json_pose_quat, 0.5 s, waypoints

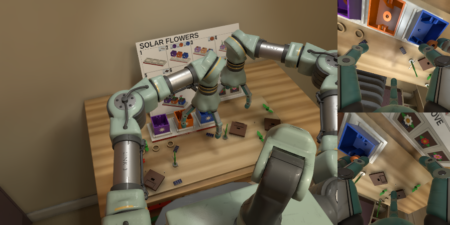R 569 -250 96, 0 0 -100, 18 -98 0, 122, tips 0 -68 147, 60 34 147, -60 35 147. L 482 -110 99, -3 3 -100, 76 -65 -5, 122, tips 0 68 147, 60 -34 147, -60 -34 147. Base. Camera -115 177 847, 66 -18 -73, -29 -96 -3
{"right": {"position": [0.569, -0.250, 0.096], "rotation": [0.002, 0.996, 0.088, 0.000], "gripper": 0.122, "thumb": [0.000, -0.068, 0.147], "index": [0.060, 0.034, 0.147], "middle": [-0.060, 0.035, 0.147]}, "left": {"position": [0.482, -0.110, 0.099], "rotation": [0.021, -0.908, -0.418, 0.010], "gripper": 0.122, "thumb": [0.000, 0.068, 0.147], "index": [0.060, -0.034, 0.147], "middle": [-0.060, -0.034, 0.147]}, "base": [0.000, 0.000, 0.000]}

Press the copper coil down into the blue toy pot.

{"right": {"position": [0.583, -0.233, 0.096], "rotation": [0.001, 0.996, 0.092, -0.002], "gripper": 0.127, "thumb": [0.000, -0.076, 0.145], "index": [0.060, 0.035, 0.147], "middle": [-0.060, 0.035, 0.146]}, "left": {"position": [0.502, -0.094, 0.099], "rotation": [0.019, -0.908, -0.418, 0.008], "gripper": 0.127, "thumb": [0.000, 0.075, 0.146], "index": [0.060, -0.035, 0.147], "middle": [-0.060, -0.035, 0.147]}}
